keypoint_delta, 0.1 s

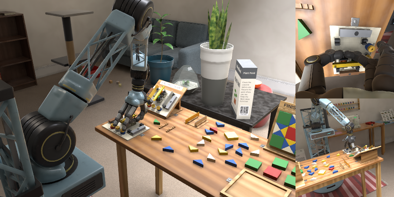R -83 717 1289, -11 99 -10, -69 -15 -71, 1, tips 0 -15 158, 30 101 173, 0 9 160, -30 110 169. Base. Camera 754, -1 41 91, 100 2 0

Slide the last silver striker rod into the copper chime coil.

R500500500503501503497500497t500498500i500505497m500504500r500503499 B500500500
